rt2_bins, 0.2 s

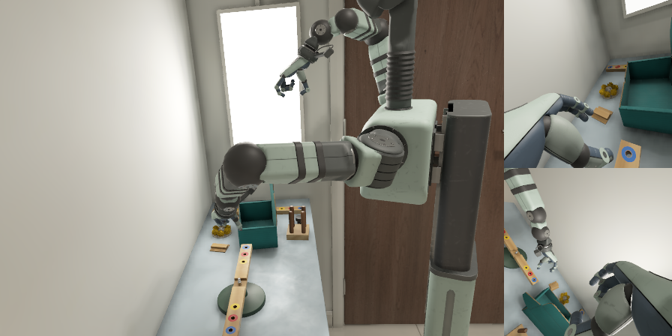R 358 -36 532, 0 0 -100, 85 53 0, 29, tips 13 11 91, 14 68 92, 5 37 62, -8 34 55. L 513 139 158, -12 -42 -90, -96 27 0, 52, tips 12 -7 104, 20 -72 106, 6 -72 105, -9 -34 55. Base. Camera -63 1012 720, 46 -82 -34, -89 -46 -8

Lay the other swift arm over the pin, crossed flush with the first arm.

0 128 128 128 128 128 128 163 128 128 128 128 128 128 128 128 128 128 128 128 128 128 128 128 128 128 89 128 128 128 128 128 128 128 128 128 128 128 128 152 121 107
